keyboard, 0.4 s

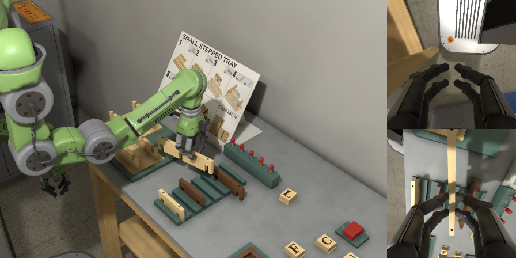R -8 1037 1235, 1 100 0, 59 0 81, 6, tips 18 -10 146, 18 12 146, -18 11 147, -18 -11 146. L -510 1350 1390, 0 100 0, -91 0 -41, 9, tips 18 13 147, 18 -12 146, -18 -12 147, -18 13 146. Base. Camera 1980, 0 61 79, 100 0 0

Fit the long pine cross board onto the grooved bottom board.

R> a57 w75 q17 x6
